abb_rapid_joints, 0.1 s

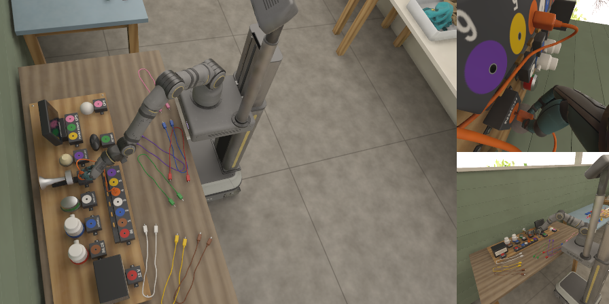R joints -27 57 0 85 23 -30 -80, 651 237 69, 75 -37 -55, 49 87 9, 3, tips 11 29 104, 13 51 105, 6 38 53. Torso joints 580. Base. Camera 533 962 1556, -29 -40 -87, -93 31 17
MoveAbsJ [-27.1,56.6,0.1,85.2,23.4,-30.5,-79.6], vmax, fine, tool0;
g_MoveTo 3.0;
Set_thumb [11.5,28.7,104.1];
Set_index [13.0,50.7,105.5];
Set_middle [5.8,38.0,52.8];
Set_torso [580.3];
Set_base [0.0,0.0,0.0];

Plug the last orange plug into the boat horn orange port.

MoveAbsJ [-27.3,56.9,0.0,85.0,23.7,-30.4,-79.7], vmax, fine, tool0;
g_MoveTo 0.0;
Set_thumb [16.3,42.6,99.3];
Set_index [15.3,36.3,100.3];
Set_middle [5.8,37.5,53.4];
Set_base [0.2,0.0,0.0];
